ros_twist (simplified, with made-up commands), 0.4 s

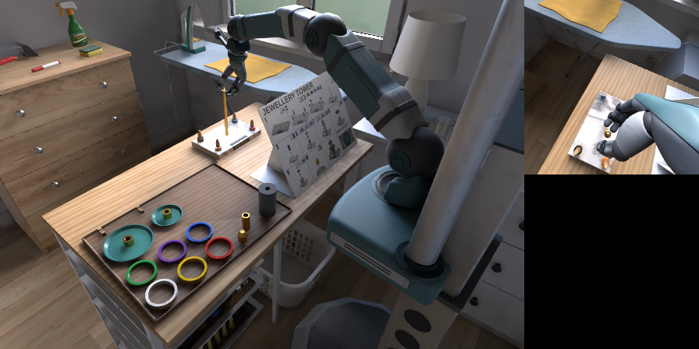R 768 -48 1026, 29 57 -77, -3 -80 -60, 25, tips 15 27 124, 24 67 125, 6 67 125. Base. Camera -139 668 1534, 56 -56 -61, -71 -71 0

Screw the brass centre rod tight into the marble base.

twist: {linear: {x: 0.003, y: -0.001, z: 0.003}, angular: {x: -0.68, y: -0.27, z: 1.99}}
gripper: {position: 0.025}
thumb: {thumb_x: 0.000, thumb_y: 0.000, thumb_z: 0.000}
index: {index_x: 0.000, index_y: 0.000, index_z: 0.000}
middle: {middle_x: 0.000, middle_y: 0.000, middle_z: 0.000}
cmd_vel: {linear: {x: 0.000, y: 0.000}, angular: {z: 0.000}}
